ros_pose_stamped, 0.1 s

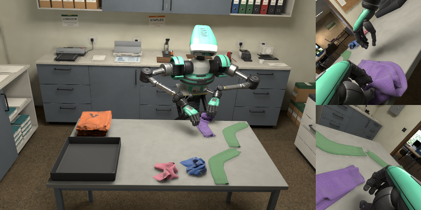R 554 -209 68, 16 19 -97, 86 46 23, 20, tips 15 29 124, 21 65 125, 4 65 125, -12 65 121, -28 68 110. L 435 -47 57, 20 -17 -96, -74 62 -26, 0, tips 19 -44 122, 23 -61 127, 4 -56 125, -13 -50 122, -28 -52 109. Base. Camera 2092 -903 1012, -87 23 -44, 25 97 3
right_pose: {position: {x: 0.5540, y: -0.2089, z: 0.0677}, orientation: {x: 0.506, y: 0.854, z: 0.122, w: 0.022}}
right_gripper: {position: 0.0205}
right_thumb: {thumb_x: 0.0151, thumb_y: 0.0295, thumb_z: 0.1240}
right_index: {index_x: 0.0209, index_y: 0.0649, index_z: 0.1253}
right_middle: {middle_x: 0.0038, middle_y: 0.0650, middle_z: 0.1251}
right_ring: {ring_x: -0.0124, ring_y: 0.0652, ring_z: 0.1213}
right_little: {little_x: -0.0279, little_y: 0.0676, little_z: 0.1095}
left_pose: {position: {x: 0.4351, y: -0.0467, z: 0.0567}, orientation: {x: -0.417, y: 0.899, z: -0.121, w: 0.053}}
left_gripper: {position: 0.0000}
left_thumb: {thumb_x: 0.0189, thumb_y: -0.0437, thumb_z: 0.1223}
left_index: {index_x: 0.0226, index_y: -0.0608, index_z: 0.1269}
left_middle: {middle_x: 0.0040, middle_y: -0.0563, middle_z: 0.1252}
left_ring: {ring_x: -0.0127, ring_y: -0.0497, ring_z: 0.1219}
left_little: {little_x: -0.0280, little_y: -0.0517, little_z: 0.1093}
base: {forward: 0.0000, left: 0.0000, turn_left: 0.000}

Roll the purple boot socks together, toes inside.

right_pose: {position: {x: 0.5701, y: -0.1903, z: 0.0682}, orientation: {x: 0.553, y: 0.827, z: 0.104, w: 0.005}}
right_gripper: {position: 0.0207}
right_thumb: {thumb_x: 0.0153, thumb_y: 0.0299, thumb_z: 0.1244}
right_index: {index_x: 0.0209, index_y: 0.0652, index_z: 0.1257}
right_middle: {middle_x: 0.0043, middle_y: 0.0652, middle_z: 0.1249}
right_ring: {ring_x: -0.0124, ring_y: 0.0657, ring_z: 0.1213}
right_little: {little_x: -0.0279, little_y: 0.0674, little_z: 0.1095}
left_pose: {position: {x: 0.4351, y: -0.0466, z: 0.0567}, orientation: {x: -0.417, y: 0.899, z: -0.122, w: 0.053}}
left_thumb: {thumb_x: 0.0189, thumb_y: -0.0671, thumb_z: 0.1105}
left_index: {index_x: 0.0198, index_y: -0.0381, index_z: 0.1177}
left_middle: {middle_x: 0.0046, middle_y: -0.0479, middle_z: 0.1211}
left_ring: {ring_x: -0.0127, ring_y: -0.0503, ring_z: 0.1219}
left_little: {little_x: -0.0279, little_y: -0.0521, little_z: 0.1093}
